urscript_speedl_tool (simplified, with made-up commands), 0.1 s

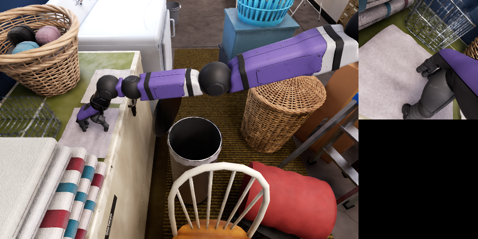R -346 629 482, 0 100 0, -100 0 7, 69, tips 15 5 122, 21 89 123, 4 89 123, -12 89 120, -28 89 104. Base. Camera 1521, -2 77 64, 100 2 0

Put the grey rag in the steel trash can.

speedl(in_tool([0.000, 0.000, 0.000, 0.00, 0.00, 0.00]), a=5)
rq_move(70)
set_thumb([0.000, 0.000, 0.000])
set_index([0.000, 0.000, 0.000])
set_middle([0.000, 0.000, 0.000])
set_ring([0.000, 0.000, 0.000])
set_little([0.000, 0.000, 0.000])
set_base([0.000, 0.000, 0.00])
